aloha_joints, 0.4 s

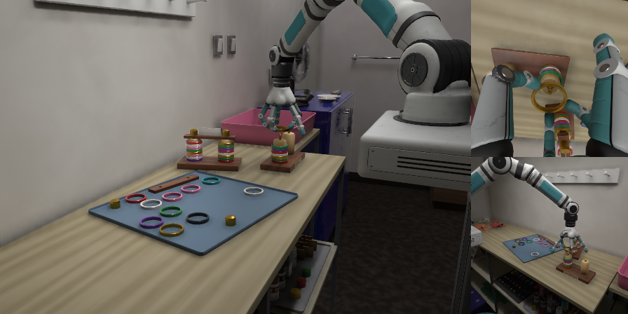R joints 40 46 80 0 53 -86, 544 -406 143, 0 -1 -100, 69 72 -1, 54, tips 0 -36 137, 100 -32 139, 21 28 136, -21 28 135, -100 -33 139. Torso joints 741. Base. Camera 36 965 443, 43 -86 -27, -89 -45 0
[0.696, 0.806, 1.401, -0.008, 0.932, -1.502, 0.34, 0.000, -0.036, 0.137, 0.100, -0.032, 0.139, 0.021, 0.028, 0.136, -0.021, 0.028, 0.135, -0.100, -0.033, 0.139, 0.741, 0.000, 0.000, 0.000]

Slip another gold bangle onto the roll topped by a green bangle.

[0.694, 0.811, 1.402, -0.008, 0.926, -1.500, 0.25, 0.000, -0.033, 0.136, 0.100, -0.032, 0.139, 0.019, 0.025, 0.134, -0.019, 0.026, 0.134, -0.100, -0.033, 0.139, 0.741, 0.000, 0.000, 0.000]
